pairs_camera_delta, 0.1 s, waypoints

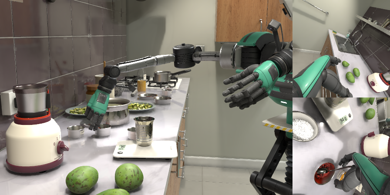R -211 103 1359, -40 73 55, -7 58 -81, 46, tips 15 17 124, 23 77 125, 6 79 125, -10 40 66, -21 39 59. L 217 -25 882, -86 38 33, 21 -33 92, 96, tips 15 12 123, 21 -106 124, 4 -106 125, -13 -107 122, -28 -104 102. Camera 1318, 0 -98 -19

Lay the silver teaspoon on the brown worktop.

R: position x=-6 y=+3 z=-15 rotation rx=+13.1 ry=-9.9 rz=+5.9 grip=-1 thumb thumb_x=+0 thumb_y=+0 thumb_z=+0 index index_x=+0 index_y=-1 index_z=+0 middle middle_x=+0 middle_y=-2 middle_z=+0 ring ring_x=+0 ring_y=+0 ring_z=+0 little little_x=+1 little_y=+1 little_z=+0 | L: position x=+0 y=+0 z=+0
